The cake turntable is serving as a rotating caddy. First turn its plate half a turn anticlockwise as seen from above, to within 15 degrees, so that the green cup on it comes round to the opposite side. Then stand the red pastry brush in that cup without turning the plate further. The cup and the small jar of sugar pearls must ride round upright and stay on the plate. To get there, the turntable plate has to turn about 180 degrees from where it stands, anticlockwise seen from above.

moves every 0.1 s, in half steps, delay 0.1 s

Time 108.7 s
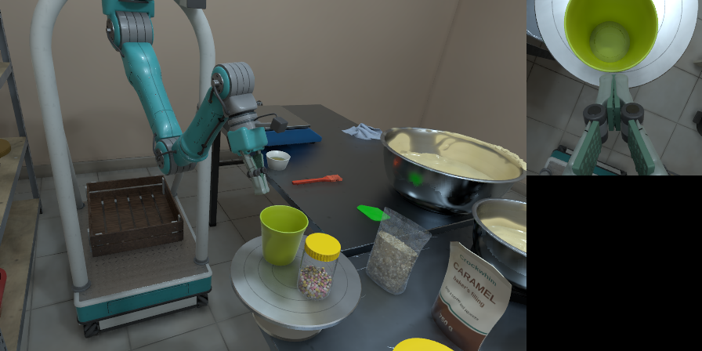C527 R509589422536587466441493420000

R542506606492476497500
R542506606492476497500
R542506606494476497500
R542506606496476497500
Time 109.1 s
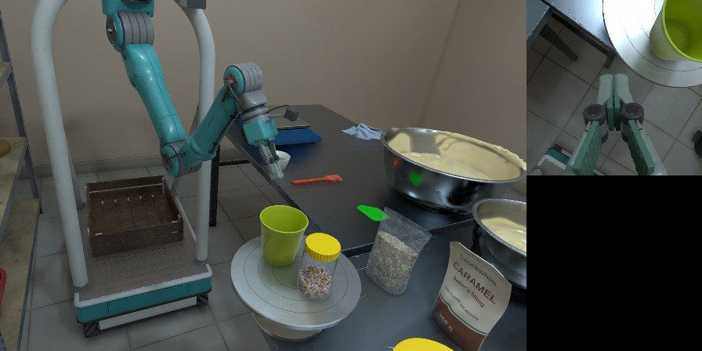C527 R519591445543584467455489412000

R542506604498476500500
R542506604498474500500
R542508606496474499500
R540508606496474499500
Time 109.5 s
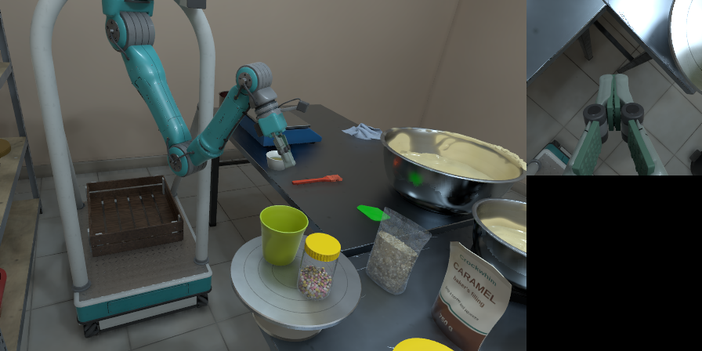C527 R529593470550583474474486405000

R540506604498474500500
R540506604500474500500
R540506606500474502500
R538506605498474502500
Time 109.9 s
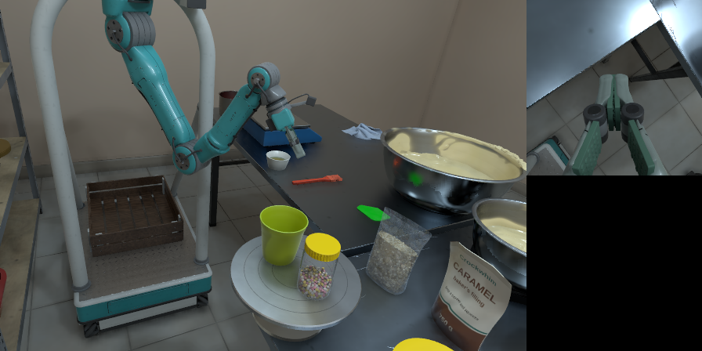C527 R539595493554583482492484402000

R538506603500474502540
R538512603499474504540
R538520603499474508540
R535534599500476510540
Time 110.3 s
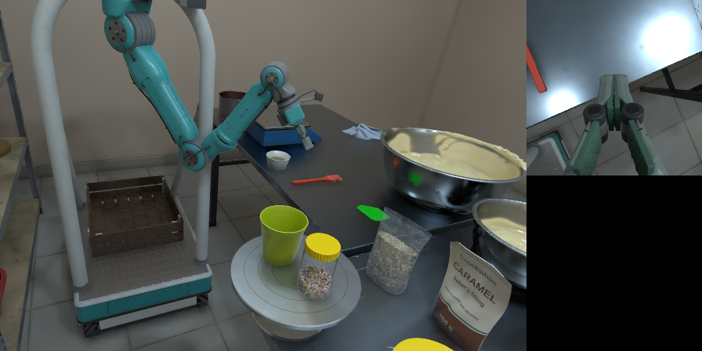C527 R546597513554584490509483402000

R530546592502478514540
R525562583503478519540
R519572572503480521529
R513574557501484518500
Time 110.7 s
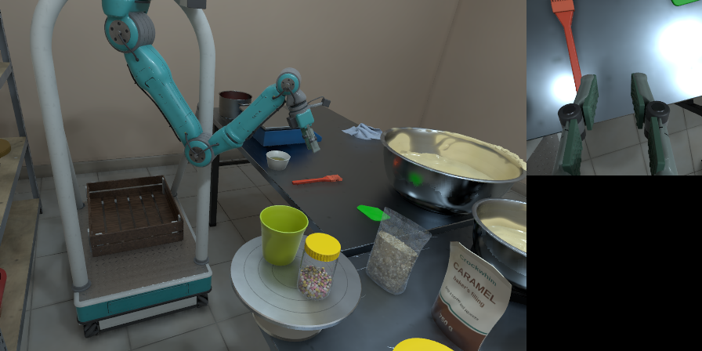C527 R554608533545589499528485405041

R508568542502488514500
R504552527502492511500
R501534518501494508500
R498516510
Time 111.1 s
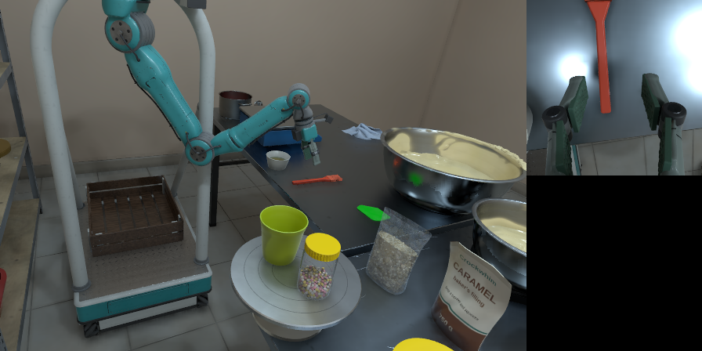C527 R557624543533594504539491408050

hold
hold
hold
R498512502501500506500
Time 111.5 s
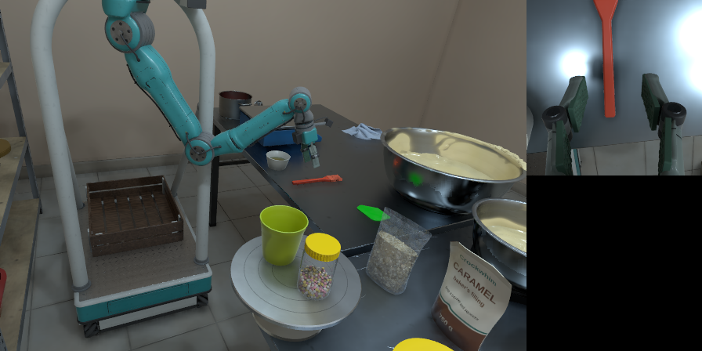C527 R557625543532595505540491409050

R498528502502500512500
R496544501501500518500
R494552499501502520500
R496552501501502516500
